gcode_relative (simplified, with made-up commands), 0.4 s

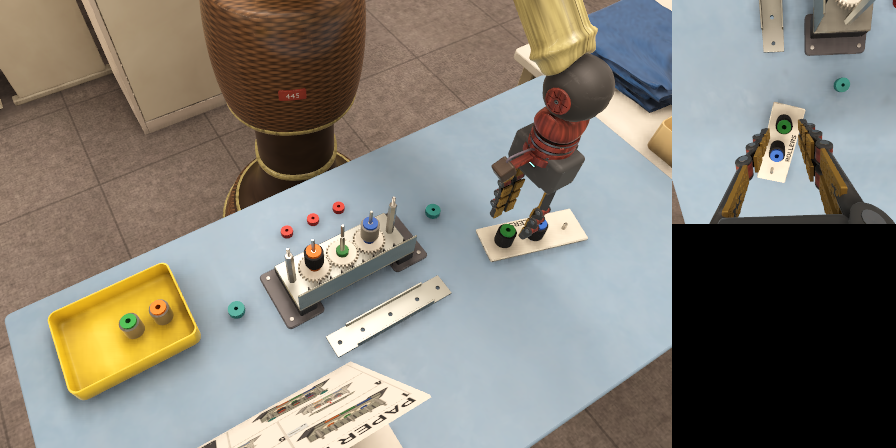R 623 353 87, 0 0 -100, -92 -40 0, 46. Base. Camera 1100 -5 817, -56 6 -82, 12 99 0

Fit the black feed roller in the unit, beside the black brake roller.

G91 G1 X0.1 Y-1.7 Z-0.3
